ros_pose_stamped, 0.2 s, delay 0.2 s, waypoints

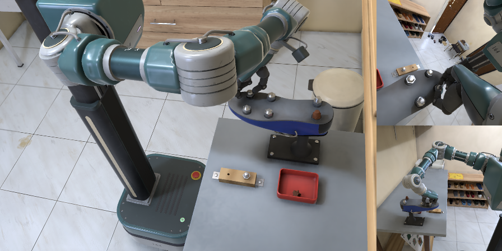R 415 -16 192, 1 -1 -100, -84 -54 0, 6, tips 18 32 107, 19 60 108, 6 45 62, -10 43 56, -22 41 51. Base. Camera 545 -635 896, -29 55 -78, 95 28 -16
pose: {position: {x: 0.4150, y: -0.0158, z: 0.1922}, orientation: {x: 0.879, y: -0.477, z: 0.006, w: 0.002}}
gripper: {position: 0.0058}
thumb: {thumb_x: 0.0179, thumb_y: 0.0316, thumb_z: 0.1068}
index: {index_x: 0.0187, index_y: 0.0603, index_z: 0.1078}
middle: {middle_x: 0.0063, middle_y: 0.0446, middle_z: 0.0625}
ring: {ring_x: -0.0098, ring_y: 0.0430, ring_z: 0.0556}
little: {little_x: -0.0217, little_y: 0.0415, little_z: 0.0512}
base: {forward: 0.0000, left: 0.0000, turn_left: 0.000}

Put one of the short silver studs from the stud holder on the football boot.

pose: {position: {x: 0.4174, y: -0.0159, z: 0.1919}, orientation: {x: 0.591, y: -0.806, z: 0.002, w: 0.000}}
gripper: {position: 0.0000}
thumb: {thumb_x: 0.0186, thumb_y: 0.0367, thumb_z: 0.1047}
index: {index_x: 0.0199, index_y: 0.0523, index_z: 0.1035}
middle: {middle_x: 0.0063, middle_y: 0.0446, middle_z: 0.0624}
ring: {ring_x: -0.0099, ring_y: 0.0432, ring_z: 0.0552}
little: {little_x: -0.0214, little_y: 0.0415, little_z: 0.0513}
base: {forward: -0.0005, left: -0.0003, turn_left: 0.000}
